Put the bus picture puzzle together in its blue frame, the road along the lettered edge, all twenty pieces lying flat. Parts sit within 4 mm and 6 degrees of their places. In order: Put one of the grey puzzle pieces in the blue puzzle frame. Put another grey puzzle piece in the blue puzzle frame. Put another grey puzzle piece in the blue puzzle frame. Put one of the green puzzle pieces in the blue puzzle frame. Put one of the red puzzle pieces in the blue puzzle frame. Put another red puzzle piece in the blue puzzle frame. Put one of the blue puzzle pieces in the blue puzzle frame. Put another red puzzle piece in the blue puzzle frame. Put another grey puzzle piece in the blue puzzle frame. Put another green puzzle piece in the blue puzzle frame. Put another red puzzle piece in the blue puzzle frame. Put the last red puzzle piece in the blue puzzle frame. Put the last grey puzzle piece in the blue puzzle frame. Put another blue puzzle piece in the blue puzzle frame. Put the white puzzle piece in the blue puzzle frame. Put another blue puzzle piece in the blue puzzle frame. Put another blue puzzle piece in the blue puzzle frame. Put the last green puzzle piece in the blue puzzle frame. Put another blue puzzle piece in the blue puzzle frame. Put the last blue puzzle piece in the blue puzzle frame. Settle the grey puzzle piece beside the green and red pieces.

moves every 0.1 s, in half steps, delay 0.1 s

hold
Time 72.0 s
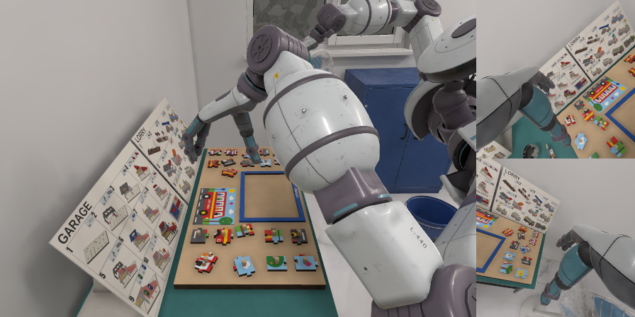C530 R557578544501600500403500526119t521486652i530630654m506630655e689525582 L491577395499600501597501474119t522514652i530370654m506370654e556582297

hold
Li501500500m501500500
Li503500500m502500500
Li503500500m503500500
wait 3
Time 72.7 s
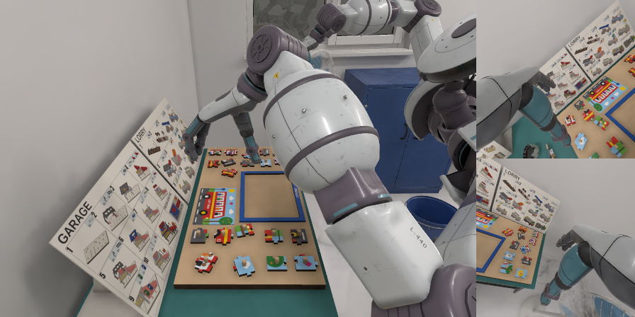C530 R557578544501600500403500526119t521486652i530630654m506630655e689525582 L491577395499600501597501474119t522514652i533371654m508370654e556582297

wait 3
Ri501500500m501500500
Ri503500500m502500500
Rm503500500
Ri502501500
hold
Ri501500500
hold
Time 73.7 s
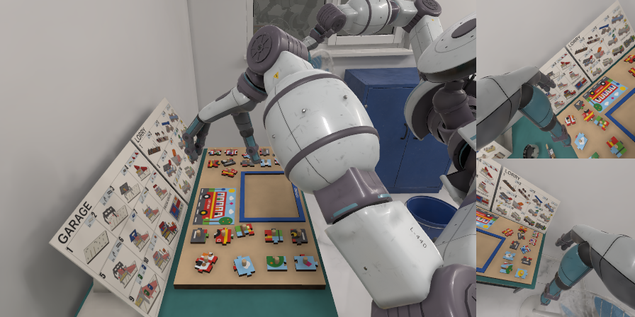C530 R557578544501600500403500526119t521486652i534630654m509630655e689525582 L491577396499600501597501474119t522514652i533371654m509370654e556582297

Ri500497501
R505498503500502500500t500503501i500494501m500496500
R510494510500506500500t500507501i500491501m500493500
R530482525498516498500t500510501i500490500m500490500
R552468544497528496500t500510501i500490500m500490500
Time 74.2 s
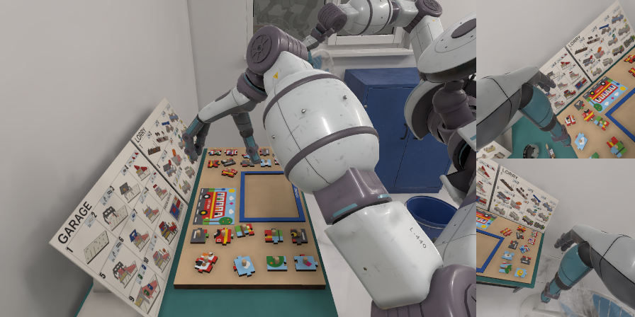C530 R558577545501600500404501529110t521492653i534621655m509625654e690526582 L490577395499600501597501474119t522514652i533371654m509370654e556582297

R573458557495538497500t500510500i500490500m500489500
R586452560493542497500t500510500i500490500m500489500
R591452557491542498500t500510500i500490500m500489500
R594456552491540498500t500510500i500490500m500490500
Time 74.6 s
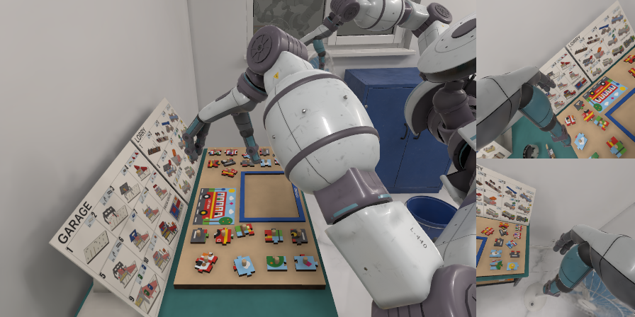C530 R574568557501600495416504554084t522505653i533608655m509610654e702532582 L491577396499600501596501474119t522514652i533371654m509370654e556582297

R592462542492536500500t500510500i500490500m500490500e555558507
R586466529490530500500t500509500i500489500m500489500e545560509
R579472525490524500500t500509500i500489500m500489500 Li501500500
R571476518490518500500t500509500i500489500m500489500
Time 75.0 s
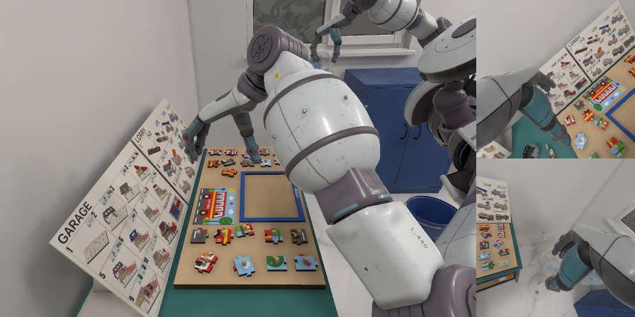C530 R592560564496599487431507572058t522517654i533594655m509597655e715546584 L491577396499600501597501474119t522514652i533371654m509370654e556582297

R566478511488514502500t500509500i500490500m500490500e555518481
R563480508489512504500t500510500i500489500m500489500e581488455
R568480502487506509500t500511500i500494500m500489500e600486439
R571482496484500513500t500511500i500495500m500495500e604498432
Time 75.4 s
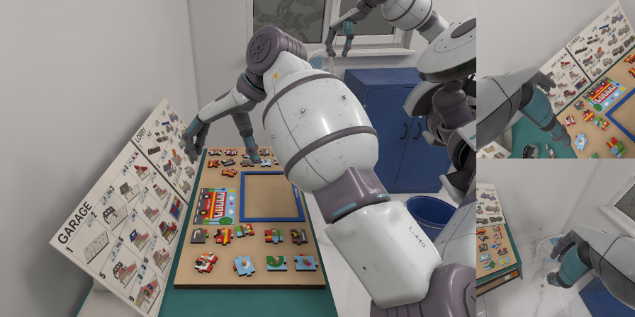C530 R606555566491597479438511578033t522528654i534580655m509583655e727551581 L490577396500600501596501474119t522514652i534371654m509370654e556582297

R565482489484490520500t500500499e608512427
R554482483484478530500t500507498i500494499m500496499e603530426
R532482477486466540500t500503500i500499500m500498500e591544434
R503482475490456549500e568550451
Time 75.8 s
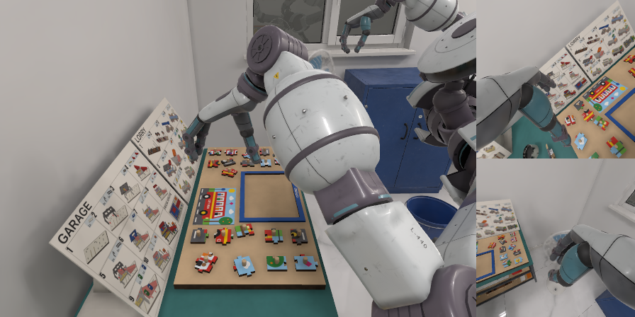C530 R618551563477591466428508569019t522536652i534575655m509577654e749554565 L491577395499600501597501474119t522514652i534371654m509370654e556582297

R467484480495452556500t500499500i500501500m500499500e531562490
R432492485502452559500t500501500i500501500m501500500e482584540
R403504487506456552500m501500500e442588577
R387518486508464539500m500501500
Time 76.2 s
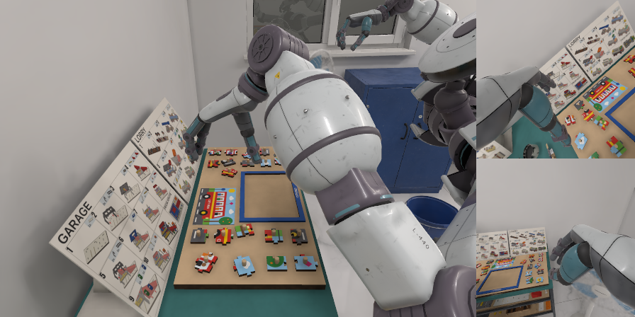C530 R609548558458578453412476541018t522538653i534576655m509577654e756567563 L491577395499600501597501474119t522514652i534371654m509370654e556582297

R381528479508472527500
R386536470508478517500
R390544463510482508500
R394550458510484500500
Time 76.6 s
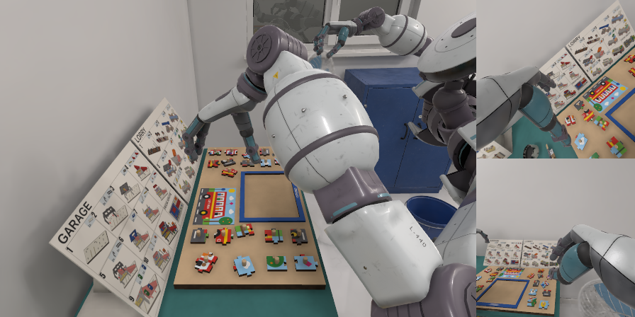C530 R585554553455573449411460521018t522539653i534577655m509577654e738576580 L491577396499600501597501474119t522514652i534371654m509370654e556582297

R397556456511486496500
R401562453513486491500
R406566450516488489500
R412570447518490486500
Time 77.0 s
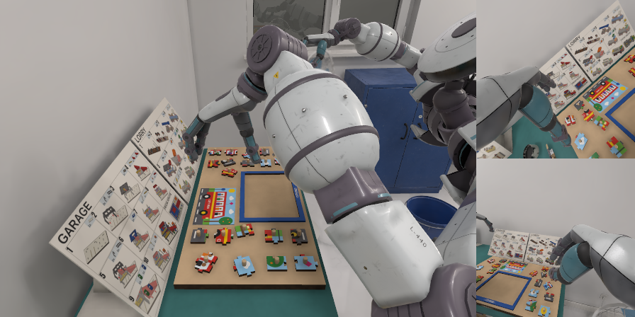C530 R564566544464579451408463507018t522539653i534577655m509577654e714577592 L491577396499600501597501474119t522514652i534371654m509370654e556582297

R416574448521494483500
R420582449525496481500
R425588454530498478500e352540514
R429594463536500474500
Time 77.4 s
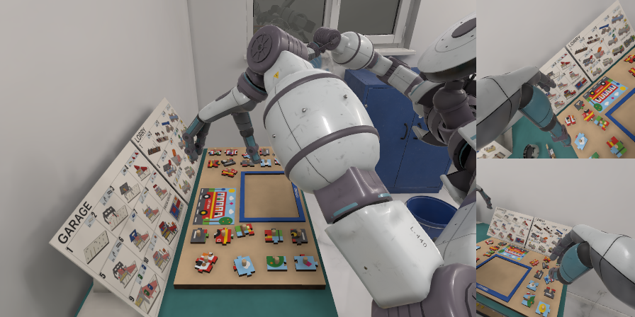C530 R548583534478590462403475498018t522539653i534577655m509577654e684586600 L491577396499600501597501474119t522514652i534371654m509370654e556582297

R436592476540504474500
R445592491543510473500
R460574502540512477500
R475544507530510486500
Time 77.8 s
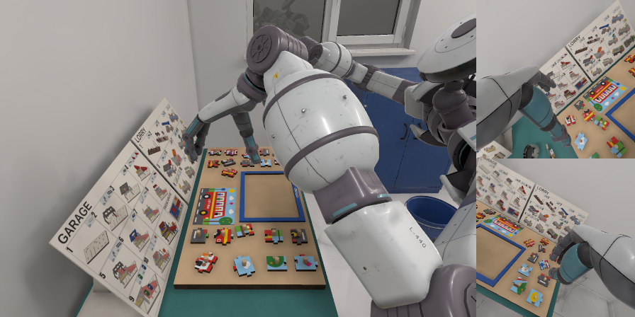C530 R536603532496599489400495497018t522539653i533577655m509577654e656593599 L490577395499600501597501474119t522514652i534371654m509370654e556582297

R489520508517506494500
hold
hold
hold
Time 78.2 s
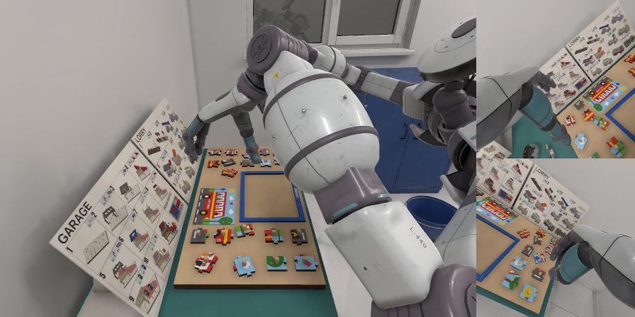C530 R534607534500600499400500501018t522539653i534577655m509577654e647594598 L491577396499600501597501474119t522514652i534371654m509370654e556582297

hold
hold
hold
R500496500 L502494500
R500486500e495498497 L502486500e493504507
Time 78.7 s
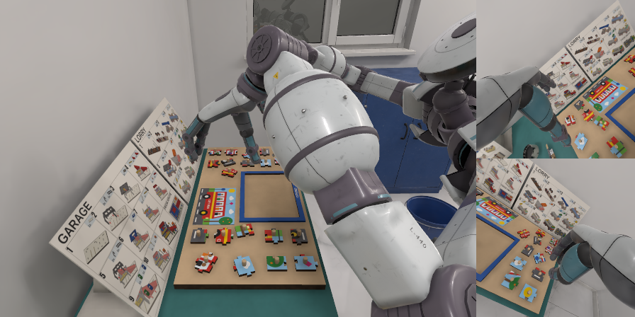C530 R534608534500600500400500501018t522539653i534577655m509577654e647594598 L491577395499600501597501474119t522514652i534371654m509370654e556582297

R500476500e493496495 L500474500e490502512
R500466500e493490493 L500466500e491492514
R502460500e493482493 L502460500e493482514
R502450500e490476492 L502450500e493474514
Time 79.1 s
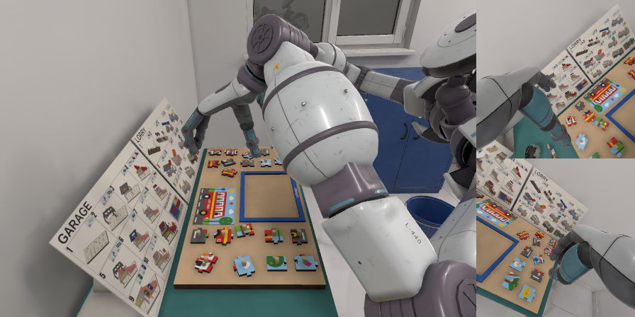C530 R534603534500600499400500501018t522539653i534577655m509577654e645593597 L491572395499600501596501474119t522514652i534371654m509370654e554581299

R502444500e488474492 L500444500e491470516
R500450500e491472494 L500450500500500502500e495468513
R498460500e495474495 L500460502e498472509
R500460500e495472495 L500460500e496470511
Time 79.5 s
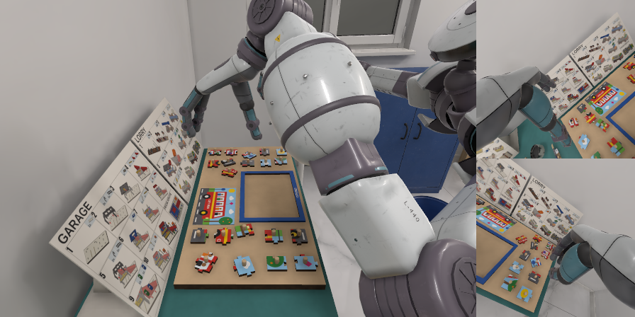C530 R534591534499600499400499501018t522539653i534577655m509577654e644587595 L491561395499600501597501474119t522514652i534371654m509370654e553575302

R500458500502500502500e495470495 L500456500e496468511
R500464500e497472496 L500464500e499470506
R500468500e499474496 L500470500e501472506
R500462500e499470494 L500462500e499468506
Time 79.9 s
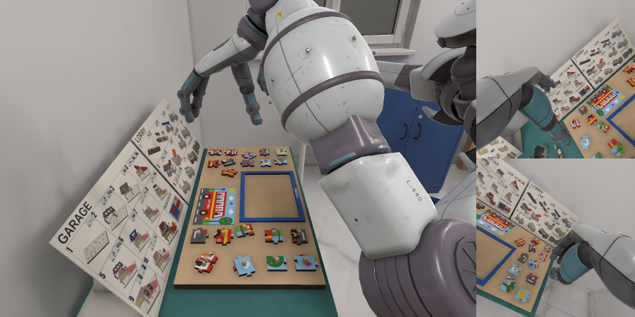C530 R534583534499600500400499501018t522539653i534577655m509577654e643581594 L491552395499600501596502474119t522514652i534371654m509370654e552569304

R500454500e497464495 L500454500e500462508
R500456500e497464495 L502456500e500464508
R500456500e497466495 L502456500e500464508
R500456500e499466494 L500456500e501462506
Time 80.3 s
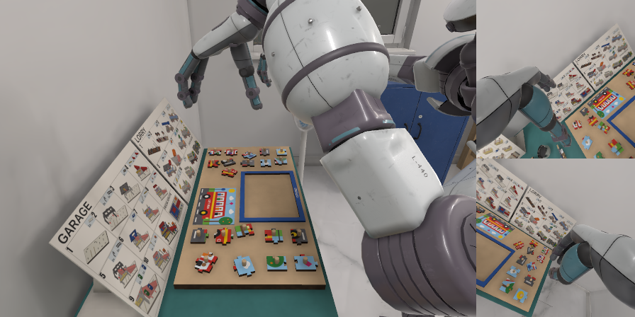C530 R534574534499600500400499500018t522539653i534577655m509577654e642574593 L491544395499600501596502474119t522514652i534371654m509370654e552562305

R500460500e503464495 L500458500e503462504
R500456500e503462495 L500458500e503462505
R502454500e503462493 L502454500e503460505
R502454500e503460493 L502454500e507458505
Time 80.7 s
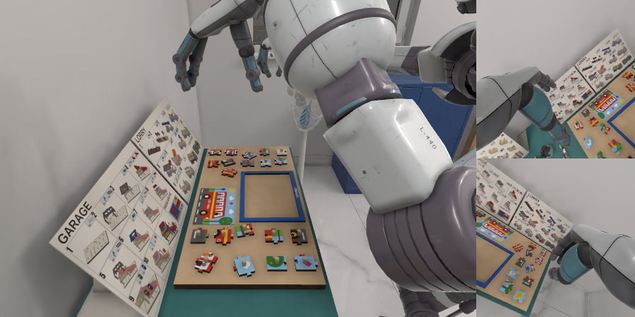C530 R534565534499600500400499500018t522539653i534577655m509577654e642566592 L491534395499600501596502474119t522514652i534371654m509370654e553554306

R500458498e507460493 L502458500e509458502
R500454498e507456493 L500456500500500502500e509458504
R500452500e506456491 L500452500e509456506
R500458500500500500500e508460490 L500456500e511456506
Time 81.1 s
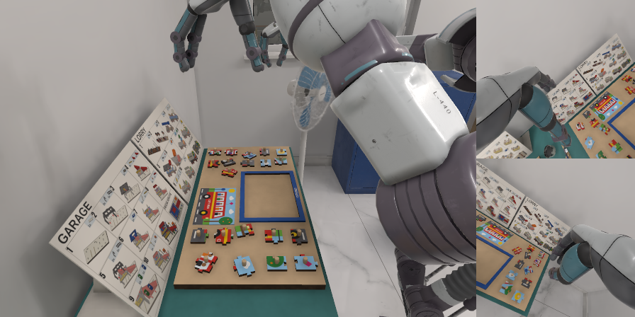C530 R534555533499600500400499500018t522539653i534577655m509577654e643557590 L491524395498600501596502474119t522514652i534371654m509370654e554545307

R500460500e508462488 L500460500e512458508
R500466500e510464488 L498466500e514462507
R498474500e514466487 L498476500500500498500e516466507
R498488500500500498500e512478487 L496488501e514478507
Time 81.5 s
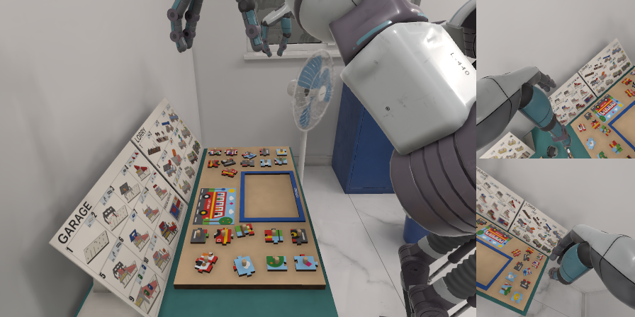C530 R534546534499600500400499500018t522539653i534577655m509577654e644549588 L491516395498600502596502474119t522514652i534371654m509370654e557536309

R498500500e504496489 L496500501e506496509
R498510500500500498500e497510495 L496510501498500498500e498510509
L496506503
hold
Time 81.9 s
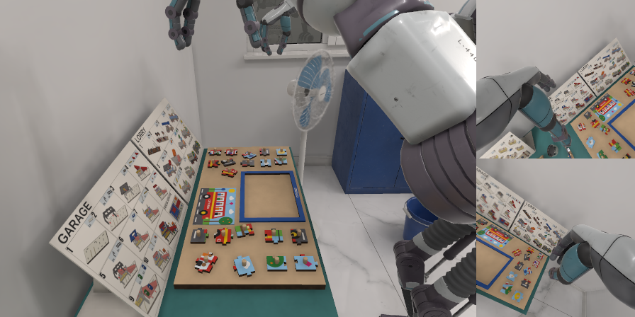C530 R534546533500600500400500500018t522539653i534577655m509577654e645547586 L491516395500600501596500474119t522514652i534371654m509370654e559535310

L502490500
hold
B498502503
B492508513
